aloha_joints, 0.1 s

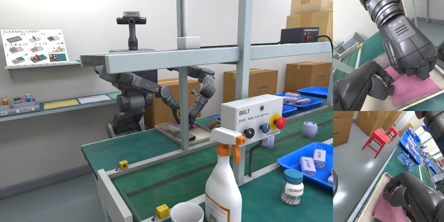R joints 93 12 -116 98 76 -27 2, 394 103 23, 10 0 -99, 0 100 0, 0, tips 17 42 124, 24 56 125, 6 53 125, -10 42 58, -22 41 52. L joints 70 35 -78 79 104 -64 -55, 488 103 25, -10 0 -99, -1 100 0, 1, tips 16 -33 124, 23 -49 125, 6 -49 124, -10 -42 58, -21 -41 53. Torso joints 246. Base. Camera 1482 -620 461, -83 49 -27, 51 86 -5
[1.213, 0.616, -1.354, 1.380, 1.815, -1.118, -0.955, 0.01, 0.016, -0.033, 0.124, 0.023, -0.049, 0.125, 0.006, -0.049, 0.124, -0.010, -0.042, 0.058, -0.021, -0.041, 0.053, 1.623, 0.203, -2.029, 1.710, 1.324, -0.473, 0.040, 0.00, 0.017, 0.042, 0.124, 0.024, 0.056, 0.125, 0.006, 0.053, 0.125, -0.010, 0.042, 0.058, -0.022, 0.041, 0.052, 0.246, 0.000, 0.000, 0.000]

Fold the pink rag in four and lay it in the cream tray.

[1.211, 0.624, -1.350, 1.381, 1.818, -1.122, -0.963, 0.34, 0.015, -0.021, 0.124, 0.025, -0.070, 0.126, 0.006, -0.072, 0.125, -0.010, -0.041, 0.063, -0.021, -0.040, 0.057, 1.621, 0.194, -2.025, 1.705, 1.319, -0.477, 0.048, 0.35, 0.015, 0.021, 0.124, 0.024, 0.073, 0.125, 0.006, 0.072, 0.125, -0.010, 0.041, 0.062, -0.022, 0.039, 0.057, 0.246, 0.000, 0.000, 0.000]
